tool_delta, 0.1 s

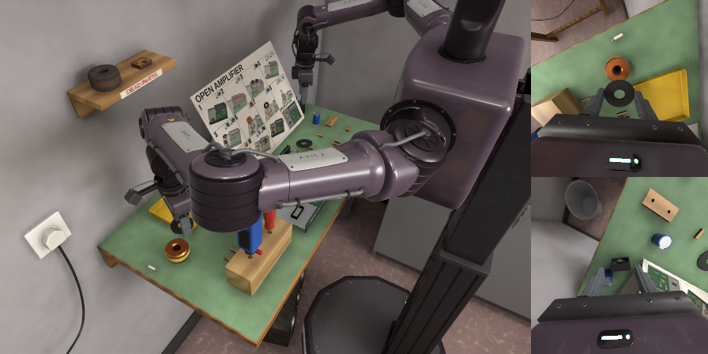R 134 741 1214, 0 100 0, 3 0 -100, 55. L -208 700 578, -1 100 1, -53 -1 85, 54. Base. Camera 804, 0 69 72, 100 1 0

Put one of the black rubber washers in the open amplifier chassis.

R500500502500500500501 L440497481501500502491 B500500500
